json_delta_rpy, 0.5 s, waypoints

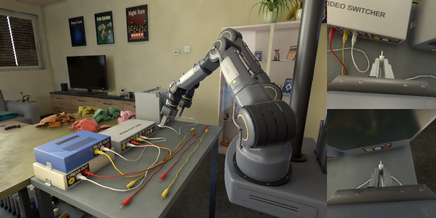R 550 -355 844, 40 -4 -92, -9 -100 0, 11. L 552 -142 843, 40 4 -91, 11 -99 0, 11. Base. Camera 66 745 1180, 46 -85 -24, -88 -47 -2

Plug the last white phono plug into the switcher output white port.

{"right": {"position": {"x": 34.7, "y": 0.0, "z": -39.4}, "rotation": {"roll": 0.4, "pitch": -0.4, "yaw": 4.7}, "grip": 0.00}, "left": {"position": {"x": 34.6, "y": -0.5, "z": -39.6}, "rotation": {"roll": -0.3, "pitch": 0.0, "yaw": -5.9}, "grip": 0.00}, "base": {"forward": 0.2, "left": 0.0, "turn_left": 0.0}}
